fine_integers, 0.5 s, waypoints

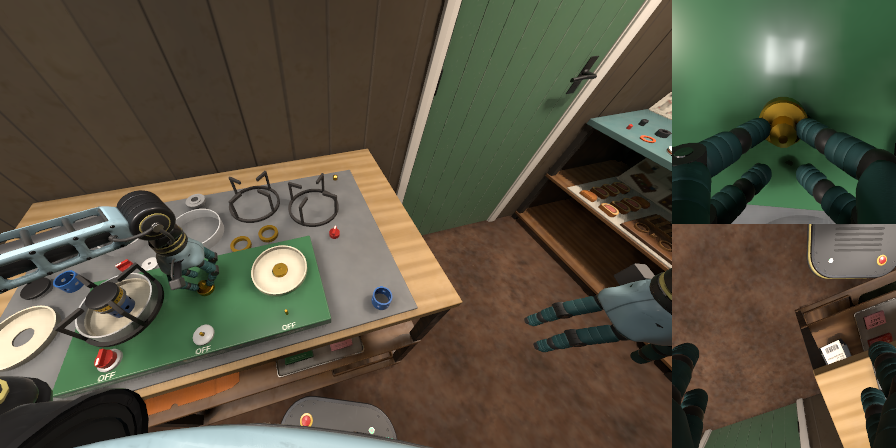R 274 -348 220, -1 0 -100, 0 100 0, 112, tips 19 -66 131, 19 66 131, -19 66 131, -19 -66 131. L 367 360 73, -1 -1 -100, -47 88 0, 17, tips 19 16 131, 19 -17 131, -19 -17 131, -19 17 131. Base. Camera 128 9 611, 63 7 -77, 11 -99 0
27375,-34781,21962,-5,-31355,-8,11170,1857,-6587,13115,1857,6574,13119,-1857,6574,13119,-1857,-6572,13120,36739,36005,7294,7539,-30360,44,1655,1856,1577,13142,1857,-1698,13121,-1857,-1690,13115,-1857,1698,13098,0,0,0

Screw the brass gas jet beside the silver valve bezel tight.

27414,-34774,21954,-5,-31359,-11,11170,1857,-6583,13116,1857,6567,13122,-1857,6567,13122,-1857,-6567,13122,37186,34834,7333,-2242,-31335,69,24,1858,457,12698,1857,-87,12475,-1857,-123,12445,-1857,131,12529,-2,2,-1
